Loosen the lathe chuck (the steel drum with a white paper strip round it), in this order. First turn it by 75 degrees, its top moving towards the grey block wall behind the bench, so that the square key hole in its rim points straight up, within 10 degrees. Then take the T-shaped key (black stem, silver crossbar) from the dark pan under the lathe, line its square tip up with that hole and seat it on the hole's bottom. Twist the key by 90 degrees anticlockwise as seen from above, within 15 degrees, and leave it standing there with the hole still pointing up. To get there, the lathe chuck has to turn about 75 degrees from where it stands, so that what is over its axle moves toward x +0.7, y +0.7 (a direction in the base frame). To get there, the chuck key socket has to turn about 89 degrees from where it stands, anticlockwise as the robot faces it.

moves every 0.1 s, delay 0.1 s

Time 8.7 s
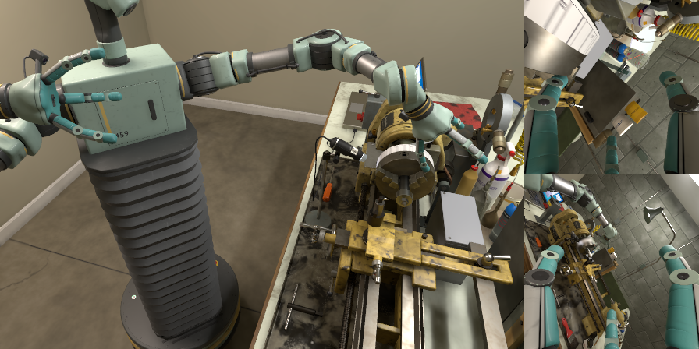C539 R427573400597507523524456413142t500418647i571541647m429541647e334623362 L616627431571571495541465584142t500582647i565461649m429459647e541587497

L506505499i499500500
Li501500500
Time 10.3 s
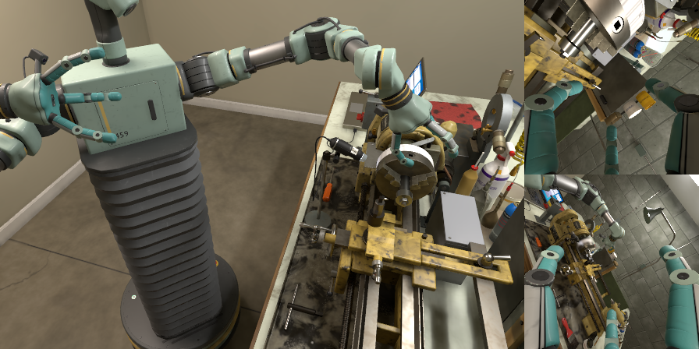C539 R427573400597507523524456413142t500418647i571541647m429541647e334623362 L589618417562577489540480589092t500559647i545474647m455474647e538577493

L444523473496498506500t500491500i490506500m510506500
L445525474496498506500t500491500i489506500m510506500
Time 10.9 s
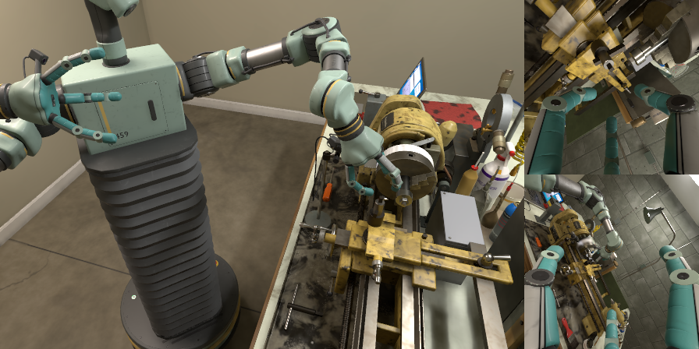C539 R427573400597507523524456413142t500418647i571541647m429541647e334623362 L561633403555583485538491592055t500541647i528484647m471483647e536576480

L454541477496498505500t500497499i494504498m506504498
L457544478496498505500t500488496i482510493m518510493
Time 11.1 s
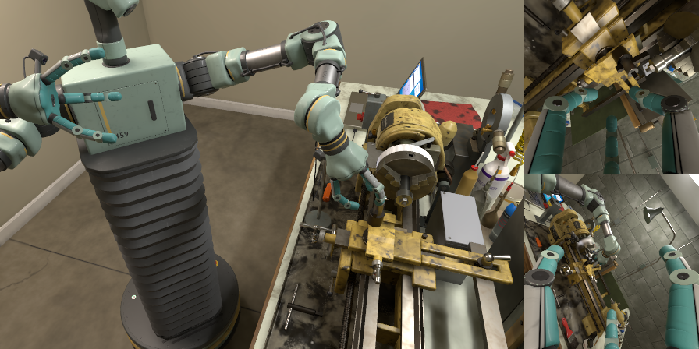C539 R427573400597507523524456413142t500418647i571541647m429541647e334623362 L553640398552584484537495593047t500534647i526485647m473485647e535578475

L460546479496498505500t500498500i498501500m502501500
L463549480496499505500t500490498i492504497m508505497
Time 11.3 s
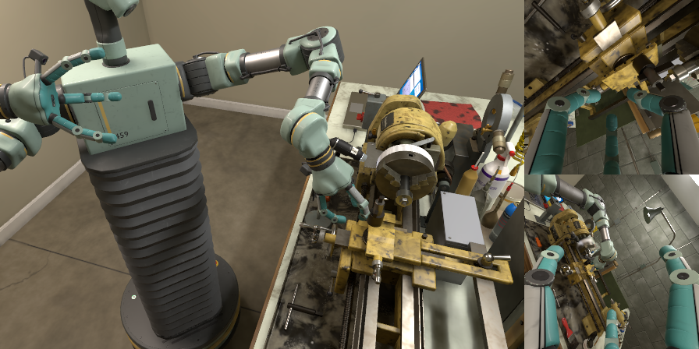C539 R427573400597507523524456413142t500418647i571541647m429541647e334623362 L545648394550585483536498593030t500529645i517490643m482490643e534580469

L466551481497499505500t500502502i510494503m491495503
L470555484497498505500
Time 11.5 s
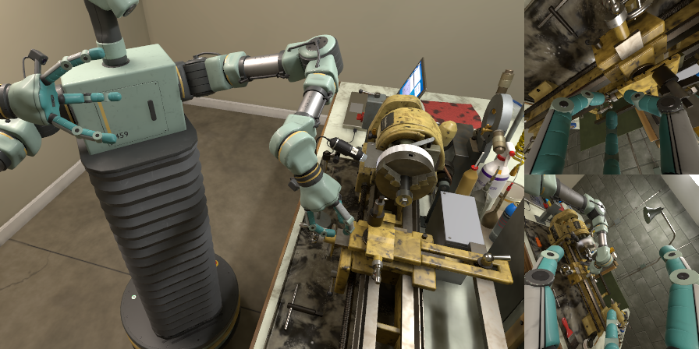C539 R427573400597507523524456413142t500418647i571541647m429541647e334622362 L539657390548586482535501594028t500526645i517490644m483490644e533585463

L474557485497498505500e492531470
L477559487496498505500
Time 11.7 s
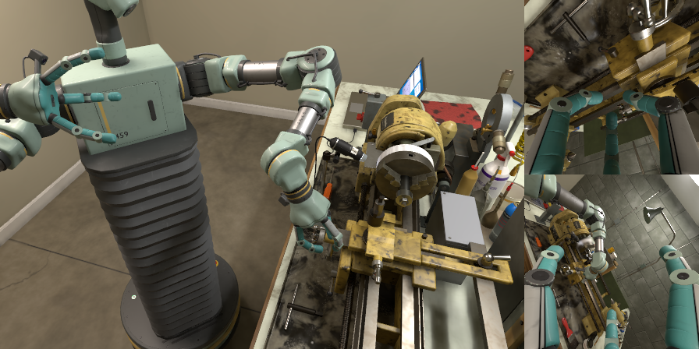C539 R427573400597507523524456413142t500418647i571541647m429541647e334622362 L533667387545587481533503594040t500529646i524486646m476487646e531590458

L481560489496498505500
L486562491497498505500
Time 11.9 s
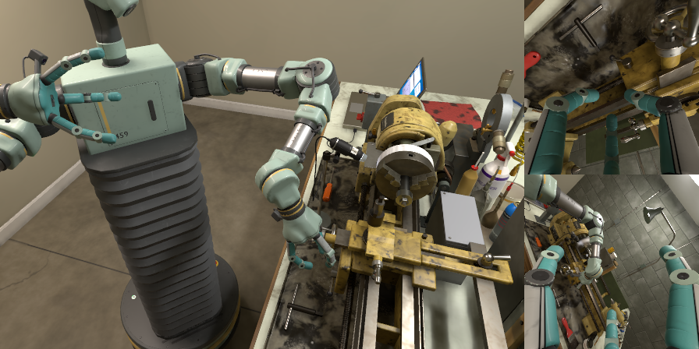C539 R427573400597507523524456413142t500418647i571541647m429541647e334622362 L530678384543588480532506595043t500530647i526485646m475486646e530596453

L492563494497498505500
L497563496497499505500
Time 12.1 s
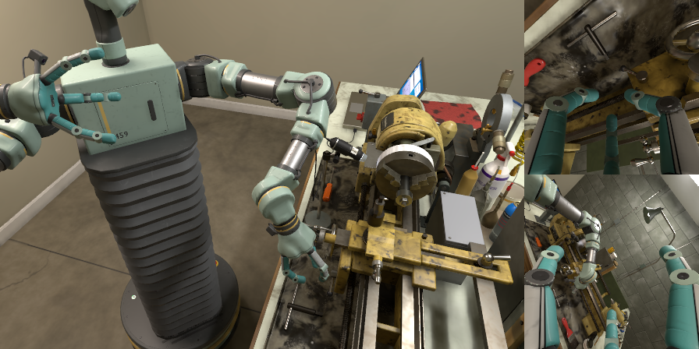C539 R427573400597507523524456413142t500418647i571541647m429541647e334622362 L527690382541589479530509595044t500530647i526485646m474485646e529604450

L499559498497499504500
L500550499497499503500
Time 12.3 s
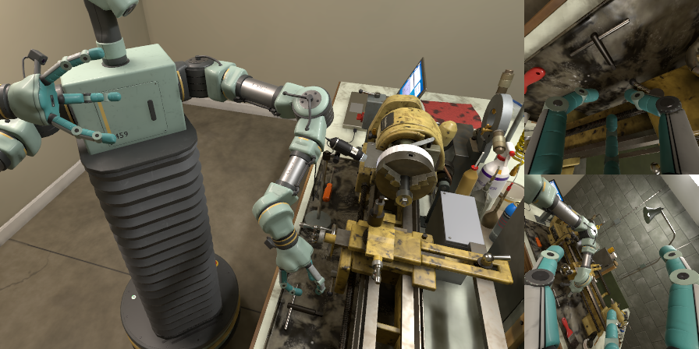C539 R427573400597507523524456413142t500418647i571541647m429541647e334622362 L527701381538590478529511595044t500530647i526485646m474485646e528613449

L500535499498499502500
L500518500
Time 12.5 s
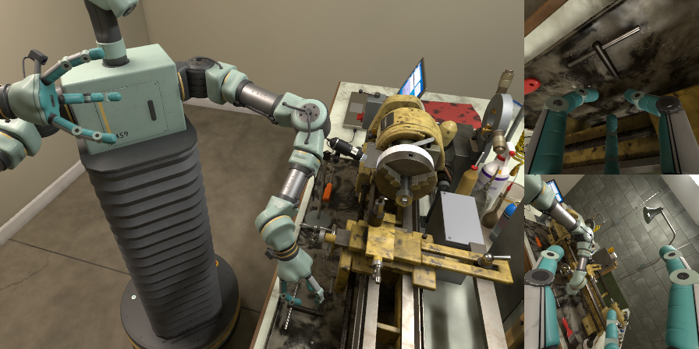C539 R427573400597507523524456413142t500418647i571541647m429541647e334622362 L527710381537590477528513595044t500530647i526485646m474485646e527618449

hold
hold
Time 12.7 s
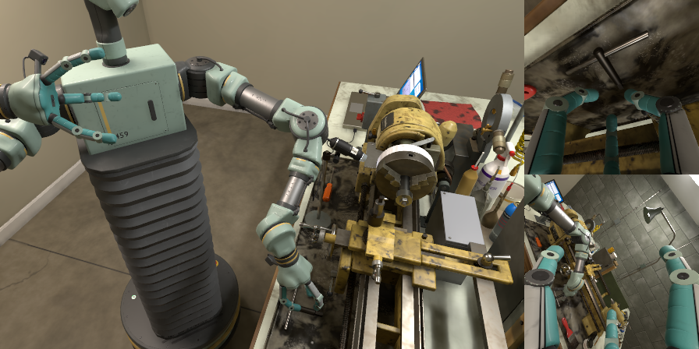C539 R427573400597507523524456413142t500418647i571541647m429541647e334622362 L527713381536590477528513595044t500530647i526485646m474485646e527620449

hold
hold
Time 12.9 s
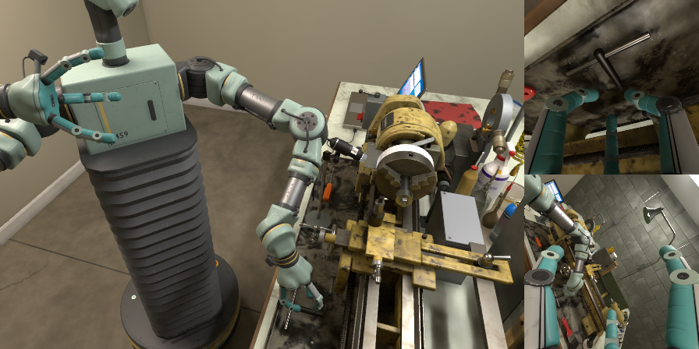C539 R427573400597507523524456413142t500418647i571541647m429541647e334622362 L527713381536590477528513595044t500530647i526485646m474485646e527620449

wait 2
L500497502
hold
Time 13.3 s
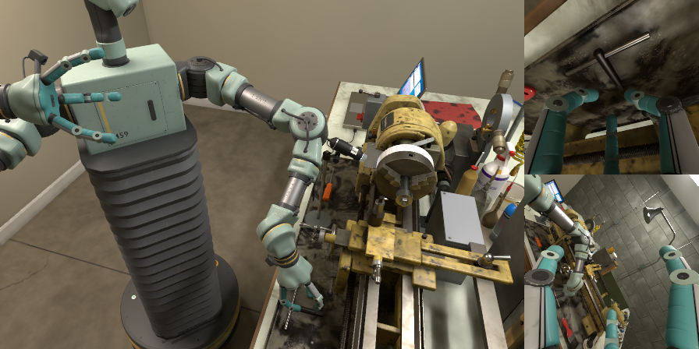C539 R427573400597507523524456413142t500418647i571541647m429541647e334622362 L527713381536590477528513595044t500530647i526485646m474485646e527620449

hold
hold
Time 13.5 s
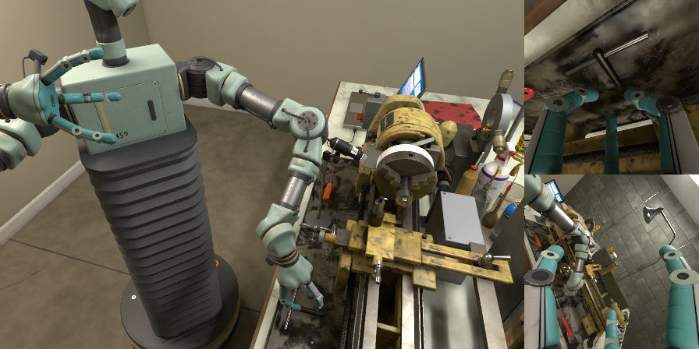C539 R427573400597507523524456413142t500418647i571541647m429541647e334622362 L527713381536590477528513595044t500530647i526485646m474485646e527620449

Lt500502500i494504500m507504500
Li491505502m509505502
Li491505502m509505502
